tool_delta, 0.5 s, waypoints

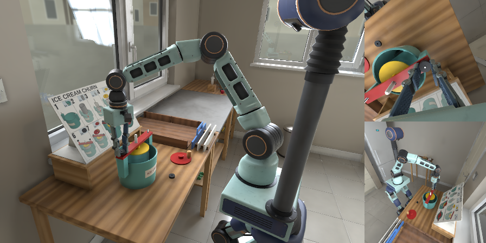R -222 473 784, -1 100 0, -61 0 -79, 26. Base. Camera 687, 2 40 92, 100 -4 0

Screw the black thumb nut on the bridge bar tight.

R502499500500500628490 B500500500
